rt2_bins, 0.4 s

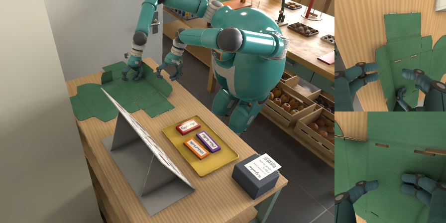R 588 -204 13, 34 11 -93, -88 -31 -36, 44, tips 0 -31 130, 12 30 131, -12 30 131. L 463 -31 89, 34 -4 -94, 93 -9 34, 44, tips 0 31 130, 12 -30 131, -12 -30 131. Base. Camera 1040 992 888, -38 -66 -65, -87 48 2

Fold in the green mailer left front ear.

0 128 128 128 128 128 128 154 128 128 128 128 128 128 128 128 128 121 136 115 129 131 164 167 128 128 128 128 128 128 128 128 128 128 128 128
